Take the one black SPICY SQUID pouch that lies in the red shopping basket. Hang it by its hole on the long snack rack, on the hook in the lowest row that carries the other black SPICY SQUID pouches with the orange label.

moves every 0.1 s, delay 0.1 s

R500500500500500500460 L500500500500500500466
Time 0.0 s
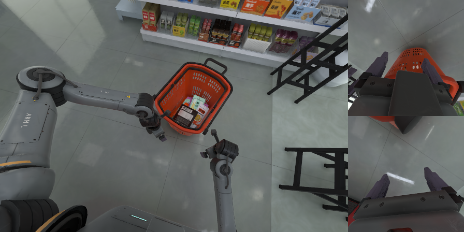C569 R550700274492599510590503542094e546655180 L478690299511599497451508587094e405586307 E516569

R500499500500498500460 L500499500500499500500
R501498501501496499460 L501498501499497499500
R502497502502491498500 L503496502499495498500
R502495502503485498462 L505493503498492498500
R503492503504479496500 L507490504497488497500
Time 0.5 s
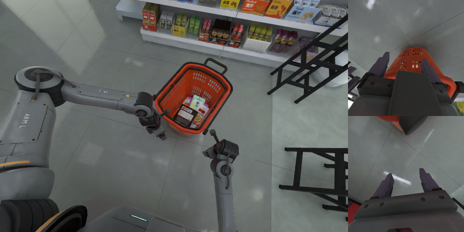C569 R550699275493599510587501549069e546655180 L479689299513599497447510584087e404586306 E516569

R505490504505474495500 L508487506497484496500
R506490504505470494500 L509485506496482495500
R506489505506467493500 L510484507495480494500
R506488505506466492500 L511484507494479494500
R506488505505465492500 L512484507493480494500
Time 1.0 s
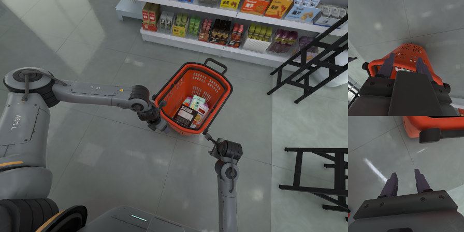C569 R553693277496598518545486588046e545655179 L484681303524597495423522560060e400585305 E516569

R507488505505465491500 L512484507493480495500
R506488506505466491500 L511484507493480495500
R506489506505466490500 L511484507492480494500
R506489505505466489500 L511485507491481495500
R506489505504466489500 L510485507491481495500e497496499
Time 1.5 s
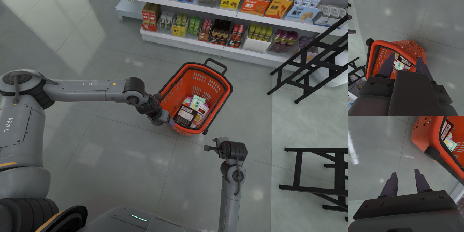C569 R557687280500597526478475594046e542655179 L490672307536593493410537523060e396585303 E516569

R507490505504466488500 L511485507491481495500e495498498
R506489506504466487500 L511485508490481495500e494501497
R506490505503466487500 L511485508490481495500e495503497
R506490505503467487500 L511485507489481495500e496501498
R506490505503467486500 L511486507489482495500
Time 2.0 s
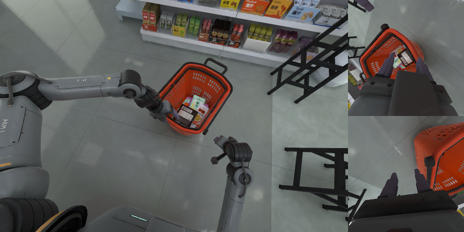C569 R560681283503594533421482558046e539655180 L497663311548588491413546482060e393585302 E516569

R507490506503467485500 L511486508488482495500
R507491506502467485500 L511487507488483495500
R507491505502468484500 L511486507488483495500
R506491505502468484500 L510486507487483496500
R506491504502468483500 L510487507486483496500
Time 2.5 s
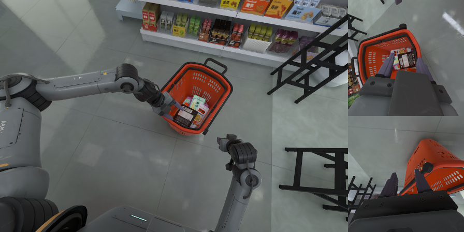C569 R564675286507591541400508499046e537655183 L503655315559580489430544444060e392586301 E516569

R506491505502468483500 L511487507486484495500
R507492505501469482500e501500508 L511487507486484495500
R506492506501469481500 L511488507485484496500
R506493505500469481500 L512487508485485496500
R507493505500470481500 L512487507484485496500
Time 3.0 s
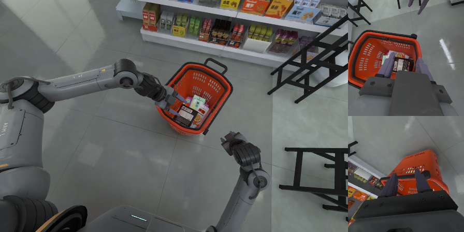C569 R567671288510587548423537449046e537655186 L508649318567573488452530417060e392589300 E516569

R506493505500471481500 L510488507485486496500
R505493504500473482500 L509489507486487496500
R505494504500477484500 L507491505487489496500
R504496503500482487500 L506493504490492497500
R503497502500487491500 L505495503493494498500
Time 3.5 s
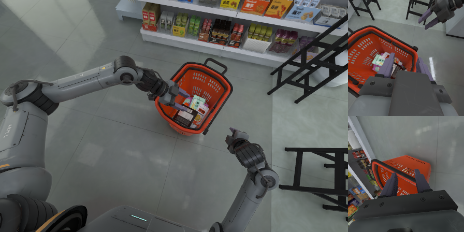C569 R570667291513583554475555421046e542656188 L513643322576564487477507403060e393592300 E516569

R501498501500492495500 L504497502495496499500
R500499501500496497500
hold
hold
hold
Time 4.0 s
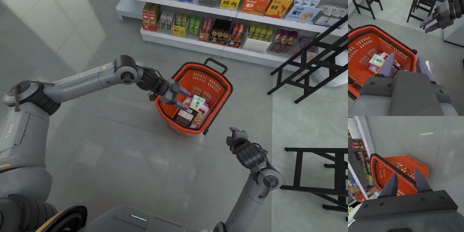C569 R571666291514582556492557418046e546656188 L515641323578562487483500401060e393593300 E516569

B501501499
B505505497
B510511495
B514517492
L498498505500500500500 B519522490
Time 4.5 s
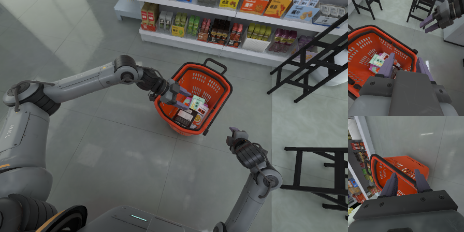C569 R570661293514582556493557418046e546650190 L513636324578562488485500401060e391587299 E516569

R497500503 L498499503 B524526487
B528530485
B531535483
B535539481
B539542479
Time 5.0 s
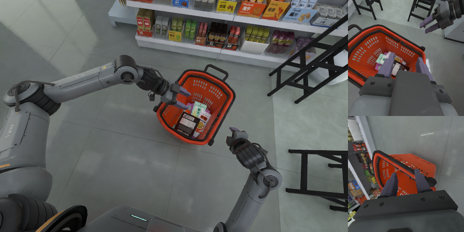C570 R573662288514582556493557418046e549652185 L517637319578562487484500401060e395589296 E516569

B541545478
B543547477
B545549476
B547550475
B548551474
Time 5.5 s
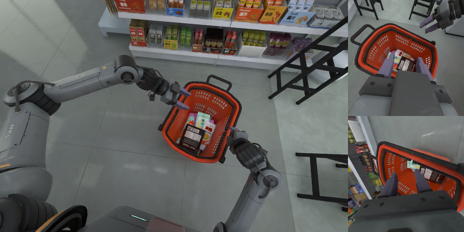C569 R573662291515582556491557418046e550651186 L518636323578562486482500402060e397588297 E516569

B548552474
B548552474
B548551474
B547550475
B545549476
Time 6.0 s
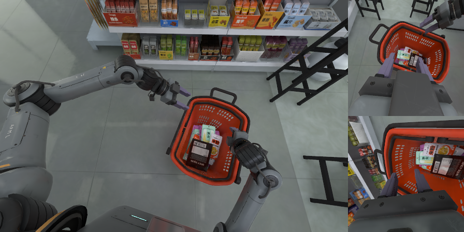C569 R570659287515582556491557418046e547649182 L514634319577562486482500402060e394586293 E516569

B542546477
L500500499 B540544478
B537541480
B534537482
B530533484
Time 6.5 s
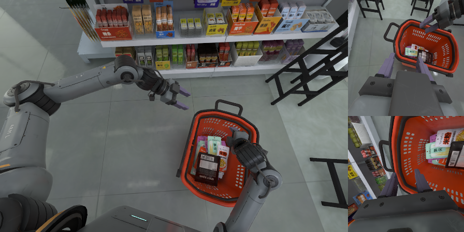C569 R569666289514582556492557418046e546656183 L513641320578562487483500401060e393593294 E516569

B526529486
B522524488
B517519490
B512514493
B508509496
